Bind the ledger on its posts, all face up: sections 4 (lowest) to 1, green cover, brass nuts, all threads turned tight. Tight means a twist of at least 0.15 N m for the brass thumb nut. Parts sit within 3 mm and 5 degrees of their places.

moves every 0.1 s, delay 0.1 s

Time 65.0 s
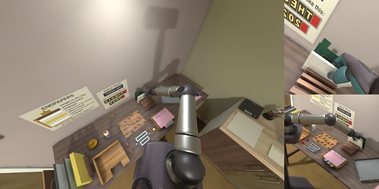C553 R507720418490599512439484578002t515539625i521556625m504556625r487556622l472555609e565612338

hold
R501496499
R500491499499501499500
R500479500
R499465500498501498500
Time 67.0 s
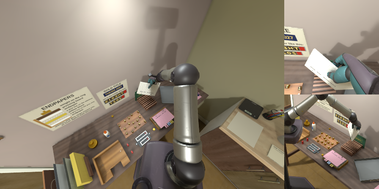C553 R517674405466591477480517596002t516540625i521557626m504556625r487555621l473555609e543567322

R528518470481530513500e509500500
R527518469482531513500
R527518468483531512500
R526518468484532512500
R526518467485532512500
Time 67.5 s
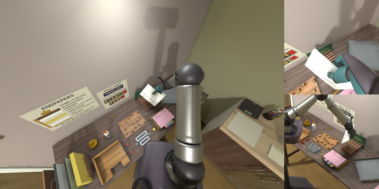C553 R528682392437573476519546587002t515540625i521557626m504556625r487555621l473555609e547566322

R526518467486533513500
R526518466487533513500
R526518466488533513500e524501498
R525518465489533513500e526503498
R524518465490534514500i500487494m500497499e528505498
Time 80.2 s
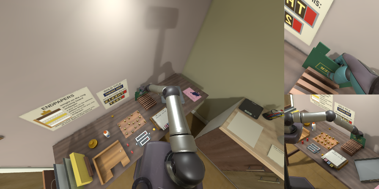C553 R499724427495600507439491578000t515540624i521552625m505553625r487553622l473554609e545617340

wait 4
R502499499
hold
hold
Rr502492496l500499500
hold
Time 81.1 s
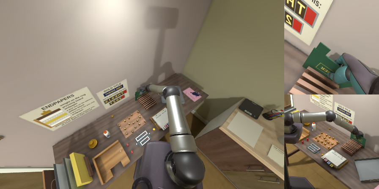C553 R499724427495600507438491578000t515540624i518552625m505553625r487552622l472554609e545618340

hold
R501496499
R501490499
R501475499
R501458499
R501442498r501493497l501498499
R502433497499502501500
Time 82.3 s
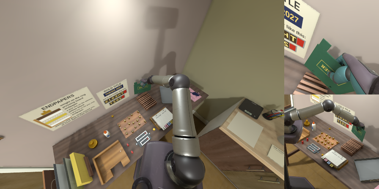C553 R502692424486599501449492585000t517541624i522554626m505552625r487550621l473552608e550589335

R530495468483525523500
R530496467483525523500t502531483
R530496467482525523500
R529498467482525523500
R529501467482525523500
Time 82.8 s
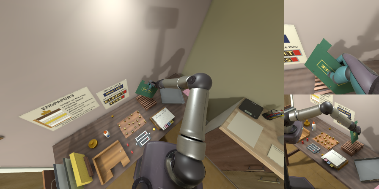C553 R514689409450586488486505599000t517541624i521554626m504552625r487550621l473552608e570584329

R529503466482525522500e539501482
R530506466481525521500e536502481
R529507466481526521500e535504480
R528508465481526520500e536506478
R527508464481527519500e536506476
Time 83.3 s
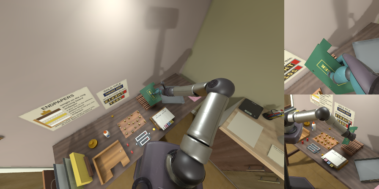C553 R526690395420560494519535592000t517541624i521554626m504552625r487550621l473552608e589584320

R526507464480527519500e534506475
R526507464480527518500e532506473
R525507464480527517500t501531484i498478490e532506470
R525508464481528516500e534511466
R524509464481529515500e542523457
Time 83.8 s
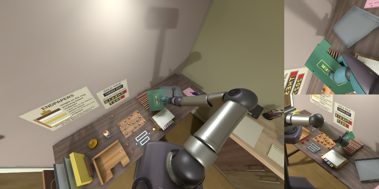C553 R537693380408536517538569562000t516541624i521555626m504552625r487550621l473552608e605587307

R522513465482528514500e554550440
R520516466483526513500e552568433
R520520469484527512500e542575431
R521526468483529511500e527572436
R520529468484529510500e515565442
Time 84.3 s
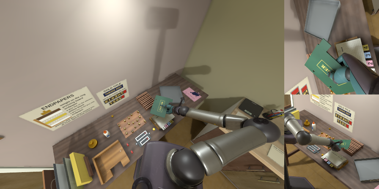C552 R548699367416526548539589521000t516541624i521554626m504552625r487550621l473552608e627610281

R519529470485528509500e507556448
R516525475487524507500e501546458
R511522480490520506500e498536469
R507516486493513503500e497524481
R503513492496507502500
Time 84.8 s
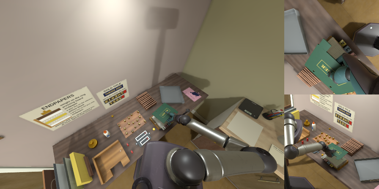C552 R557711356438529572528595486000t516541624i521554626m504552625r487550621l473552608e631635259

R501509496
R500505499t500530484i498477488
R500503499
R500503499
hold
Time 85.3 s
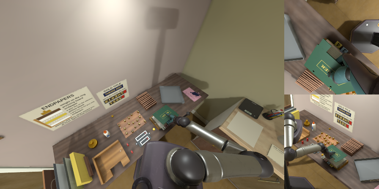C552 R558715354442531575525595481000t516541624i521554626m504552625r487550621l473552608e630639256

R499502499
hold
hold
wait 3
R499499500
R498500500
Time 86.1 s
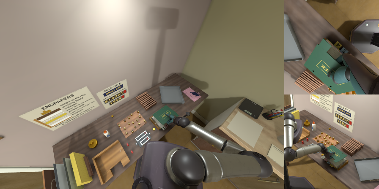C552 R558716354441531575526595481000t516541624i522554626m504552625r487550621l473552608e630639257

hold
hold
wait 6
R499502500498500497500
R499505501497500493500
R498508503495500490500
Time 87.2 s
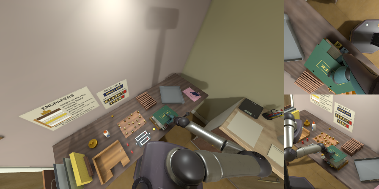C552 R558717354442532575526594480000t516541624i522554626m504552625r487550621l473552608e630640257

R498510503494501489500
R498510503494501489500
R498509502494500491500
R498507501496500494500
R499506500497500496500e497504510
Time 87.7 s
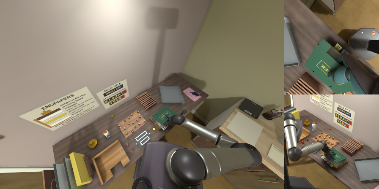C552 R558722355448547572541587472000t516541624i522554626m504552625r487550621l473552608e629642267

R499504499
R499502498
R500502497
R500502497
hold
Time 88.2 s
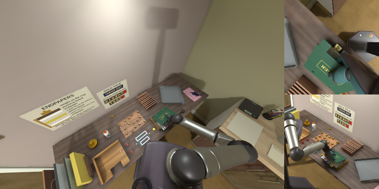C552 R558724355450551570544585470000t516541624i522554626m504552625r487551621l473552608e628643269

R499501498
hold
hold
hold
R500499499498501501500t499523489i498482492m500495497r501498499
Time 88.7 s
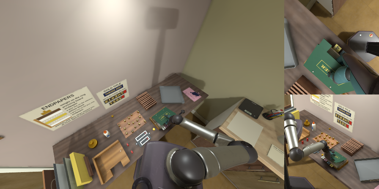C552 R557725355450551570544585470000t516541624i522554626m504552625r487551621l473552608e628643269

R500498499496502503500t499508497i499494498m500498499r500499500
R500497499492503505500t500499500i500501500m500501500r500501500l500501500
R501497498489504506500t500497500i501503500m500503500r500503500l500502500
R505497492489503505500t500496500i501505500m500505500r500505500l500503500
R511498485492502503500t500493500i500508499m500508500r499510500l499509500
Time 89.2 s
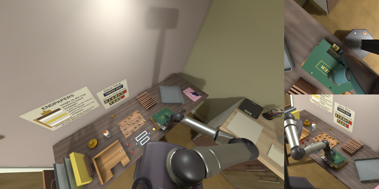C552 R558724354450555567537583459003t516537624i522556626m504555625r487553621l472554609e628640272

R517498477t499493500i499505500m500506500r500508500
R520499471t499497500l501508500e507489468
R522499470l501508500e506491463
R520500471e505489465
R516499478l500504500
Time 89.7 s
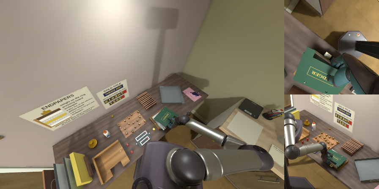C552 R566724344450557565535582455015t515532624i521562626m504561625r487562621l473566609e631634262

R510500485l500499501
Rl499496501
R501500497
hold
hold
hold
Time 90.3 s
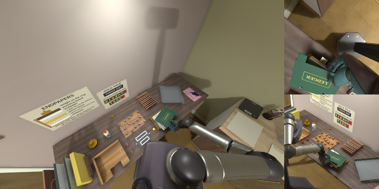C552 R570724339449557564535582455015t515532624i521562626m504561625r487562621l472564610e632631255

R499499500
R498499502
R497499503
R496500504
R495500505
R495499505
R496499505
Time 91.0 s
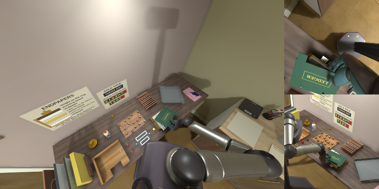C552 R569724340449557564535582455015t515532624i521562626m504561625r487562621l472564610e632632257

R496499505r501499500
R496500505
R495500505l501499499
R496500505
R496499505r499500500
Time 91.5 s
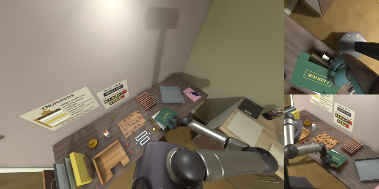C552 R567724343449557564535582455015t515532624i521562626m504561625r488562622l472565610e631633260

R496499504
hold
hold
hold
R500500500501500500500
R499500501501499500500
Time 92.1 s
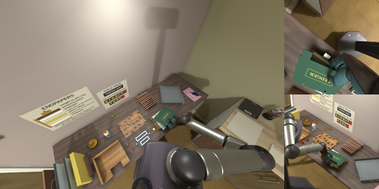C552 R566724344449557564535582455015t515532624i521562626m504561625r487562622l473564609e631633262

R499499503503497501500l501499501
R498499506505495502500e500503496
R498499508506494503500e500504495
R497499508506494503500l500499500
R497498508506494503500
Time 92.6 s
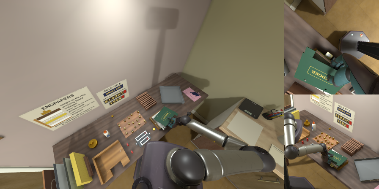C552 R565724346445553565536585461015t515532624i521562626m504561625r487562622l473564610e631634261

R497498508506493504500
R497499509506493504500l500500499
R498499509506494503500
R497499508506494503500i500499499
R498499508506494503500
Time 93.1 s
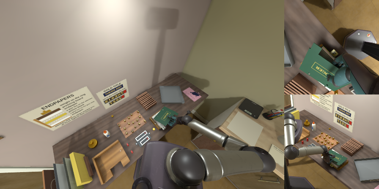C552 R564723350436544563534590473015t515532624i521562626m504562625r487562622l473563609e631634261

R498499506505495502500
R498499504503497501500
hold
hold
R499499500i501499500
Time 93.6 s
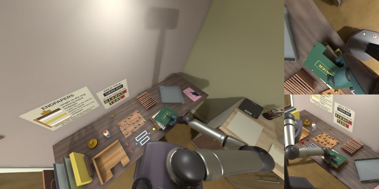C552 R563723353430538561533592480015t515532624i521562625m504562625r487562622l473563609e631634261

Rt500504500i500501500m500496500r500495500l500496500
hold
Rt500504500m500495500r500495500l500496500
Rt500504500m500501500r500495500l500496500
Rt500504500i500501500r500495500l500496500
Rt500504500r500495500l500496500
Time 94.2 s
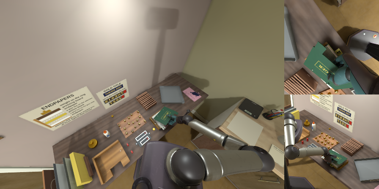C552 R563722353430538561533592480009t515536624i521563625m504558625r487556622l472559609e631634261

Rt500504500r501500500l500496500
Rt500504500i500501500
Rt501504498i500498499m500498499r501504499l500504500
Rt502517493i500490498m500494498r500501499l500504500
Rt503527486i499484495m500491496r500498499
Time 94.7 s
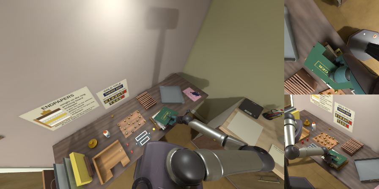C552 R563722353430538561533592480005t515542624i521564625m504560625r488556622l472554609e631634261

Rt503527485i499485494m500491496r500496498
Rt503525486r501495498
Rt503524487i500485494
Ri500484494
Rr500497499
